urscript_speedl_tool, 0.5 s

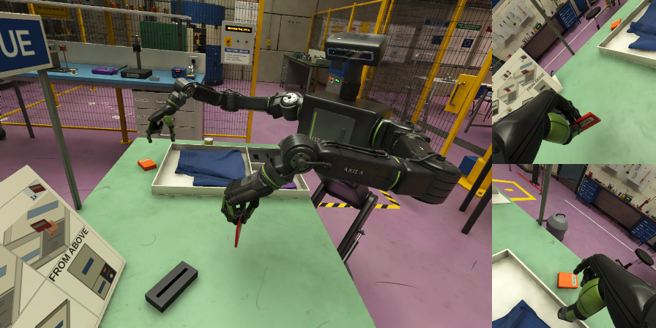R -305 401 936, 7 98 -17, -95 1 -32, 49, tips 15 1 125, 16 87 125, 6 43 74, -10 40 65, -21 39 59. L 20 397 482, 0 100 0, 100 0 -10, 1, tips 15 -38 124, 24 -53 125, 7 -54 125, -10 -43 56, -22 -42 51. Base. Camera 524, 4 46 89, 100 -9 0

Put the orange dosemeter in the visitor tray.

speedl(in_tool([-0.049, 0.076, 0.037, 0.12, 0.29, -0.43]), a=5) # right
rq_move(129) # right
set_thumb([0.000, 0.001, -0.002]) # right
set_index([0.000, 0.005, 0.000]) # right
set_middle([0.000, -0.001, -0.001]) # right
set_ring([-0.001, 0.000, 0.003]) # right
set_little([0.000, -0.002, 0.000]) # right
speedl(in_tool([0.000, 0.000, 0.000, 0.00, 0.00, 0.00]), a=5) # left
rq_move(255) # left
set_thumb([0.000, 0.000, 0.000]) # left
set_index([0.000, 0.000, 0.000]) # left
set_middle([0.000, 0.000, 0.000]) # left
set_ring([0.000, 0.000, 0.000]) # left
set_little([0.000, 0.000, 0.000]) # left
set_base([0.000, 0.000, 0.000])
